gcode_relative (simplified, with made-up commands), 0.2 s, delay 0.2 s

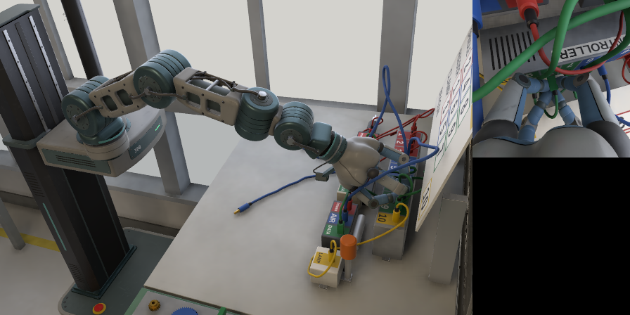R 894 -119 976, 78 18 -59, 41 55 72, 4, tips 0 -14 154, 22 0 158, 0 9 152, -8 0 151. Base. Camera 938 -900 1634, -37 72 -59, 92 38 -12

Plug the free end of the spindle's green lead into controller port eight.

G91 G1 X1.2 Y0.2 Z-1.8 A-0.2 B0.7 C-0.1 S0.0
